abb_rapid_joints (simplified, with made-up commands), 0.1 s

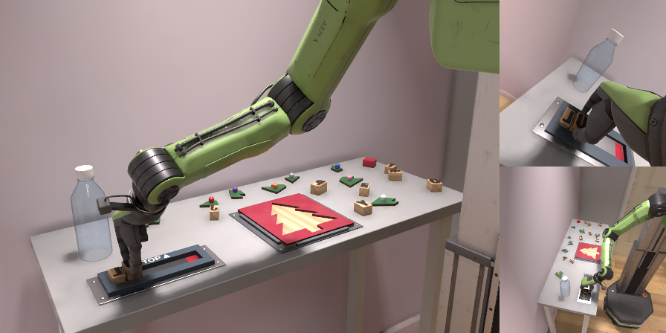R joints -12 38 92 -82 103, 336 -499 39, 7 -1 -100, -8 -100 0, 18, tips 15 23 124, 15 68 125, 6 45 62, -10 43 56. Torso joints 887. Base. Camera 601 273 491, -54 -78 -33, -82 58 -3
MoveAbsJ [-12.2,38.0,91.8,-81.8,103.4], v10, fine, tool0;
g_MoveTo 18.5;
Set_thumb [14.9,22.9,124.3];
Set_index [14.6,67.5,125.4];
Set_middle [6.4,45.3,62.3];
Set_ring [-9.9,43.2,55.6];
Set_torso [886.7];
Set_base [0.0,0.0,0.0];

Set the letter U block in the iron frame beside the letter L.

MoveAbsJ [-11.7,37.7,91.0,-81.2,103.2], v40, fine, tool0;
g_MoveTo 3.1;
Set_thumb [15.5,34.5,122.1];
Set_index [16.2,55.3,122.5];
Set_middle [6.5,45.3,62.2];
Set_ring [-9.9,43.3,55.6];
